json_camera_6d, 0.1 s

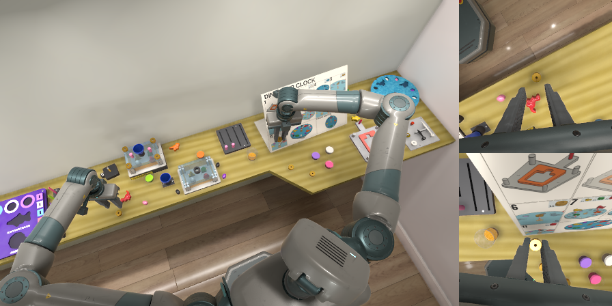R 213 -64 1246, 4 47 88, 99 -15 4, 22. L -453 203 1150, 3 47 88, -100 2 2, 38. Base. Camera 2041, -3 -47 -88
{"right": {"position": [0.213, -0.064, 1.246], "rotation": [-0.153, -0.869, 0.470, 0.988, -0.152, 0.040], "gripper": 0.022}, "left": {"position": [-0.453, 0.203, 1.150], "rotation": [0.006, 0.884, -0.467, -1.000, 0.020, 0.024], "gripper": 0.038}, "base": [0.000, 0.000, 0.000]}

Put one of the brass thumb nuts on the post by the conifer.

{"right": {"position": [0.139, -0.049, 1.238], "rotation": [-0.371, -0.815, 0.445, 0.928, -0.341, 0.149], "gripper": 0.000}, "left": {"position": [-0.459, 0.212, 1.159], "rotation": [0.046, 0.883, -0.466, -0.999, 0.053, 0.002], "gripper": 0.038}, "base": [0.000, 0.000, 0.000]}
